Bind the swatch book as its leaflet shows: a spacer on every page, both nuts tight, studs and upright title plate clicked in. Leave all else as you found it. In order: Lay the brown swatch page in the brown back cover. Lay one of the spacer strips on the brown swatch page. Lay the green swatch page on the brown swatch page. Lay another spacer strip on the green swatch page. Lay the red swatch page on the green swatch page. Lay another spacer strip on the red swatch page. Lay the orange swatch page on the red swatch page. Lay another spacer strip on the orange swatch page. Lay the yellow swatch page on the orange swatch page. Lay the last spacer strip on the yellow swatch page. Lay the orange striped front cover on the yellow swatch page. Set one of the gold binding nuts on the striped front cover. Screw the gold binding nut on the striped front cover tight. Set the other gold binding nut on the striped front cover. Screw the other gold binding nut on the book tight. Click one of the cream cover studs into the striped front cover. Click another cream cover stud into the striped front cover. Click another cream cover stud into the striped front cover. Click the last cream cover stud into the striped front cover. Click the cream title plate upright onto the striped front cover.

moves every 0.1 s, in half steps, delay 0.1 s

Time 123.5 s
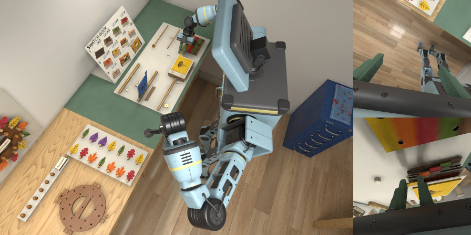C563 R527819537476581447591501459021e596725544 L511727330500600499516501599110e539702265

R504506501
hold
hold
hold
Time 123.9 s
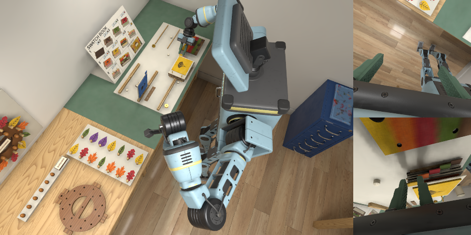C563 R528820537475581447591501458021e596726544 L511727330500600499516501599110e539702265

R500500500500500500513
hold
hold
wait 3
R503474510500502500466
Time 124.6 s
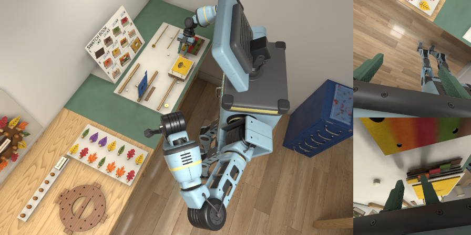C563 R528820537475581447591501458034e596726544 L511727330500600499516501599110e539702265

R501454508501506498500
R479464472502518497500
R451486425505528494500
R435500403505534494500
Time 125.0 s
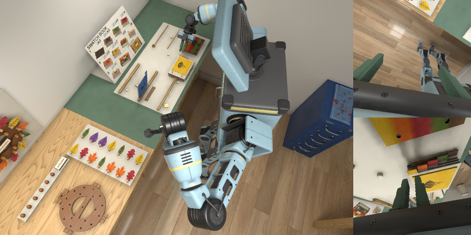C563 R526814536473582450588500453006e601723544 L511727330500600499516501599110e539702265

R432504401505536494500e466496499
R439504409504532495500
R446500419502530497500
R454506425502528497500
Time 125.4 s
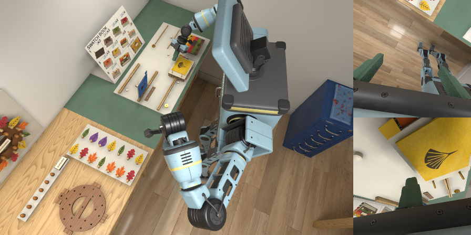C563 R512814515466585460574499433000e594723544 L511727330500600499516501599110e539702265

R453504427502526497500
R453504429501526498500
R453504429501528498500e447522487
R451504425501528498500e450542483
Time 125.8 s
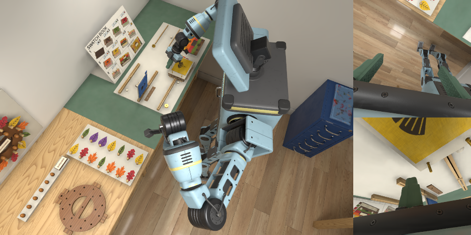C563 R502815499461587469560498420000e582723542 L511727330500600499516501599110e539702265

R449506421501530498500e445554476
R441502415502534501500
R438506403502538501500
R433502399500538503500
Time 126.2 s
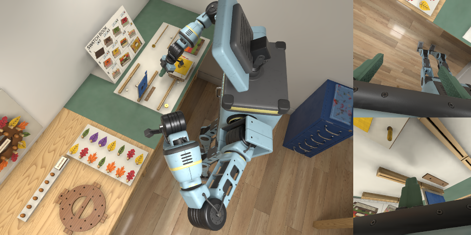C563 R491816482456587479541498409000e569733537 L511727330500600499516501599110e539702266

R434504402500538503500
R446504419500532503500
R460502437500524503500e442524444
R478502463499514502500
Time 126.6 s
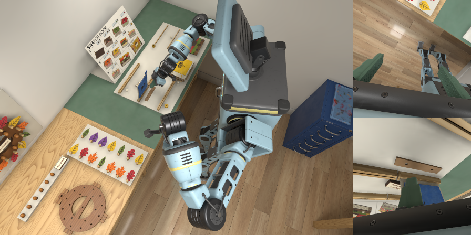C563 R478817461451587492516499401000e551744523 L511727330500600499516501599110e539702266

hold
R500502500
hold
hold
